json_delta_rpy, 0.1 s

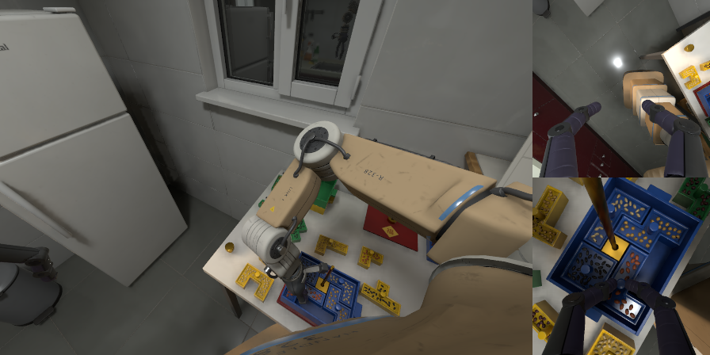R 208 -217 863, -14 -33 -93, -89 46 -3, 9, tips 0 -13 145, 0 12 146. L 341 265 1165, 0 0 -100, 0 -100 0, 59, tips 0 38 146, 0 -38 146. Base. Head -26 43. Camera 92 -35 1478, 66 -32 -68, -44 -90 0

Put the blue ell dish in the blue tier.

{"right": {"position": {"x": 0.0, "y": 0.0, "z": -0.4}, "grip": 0.00}}
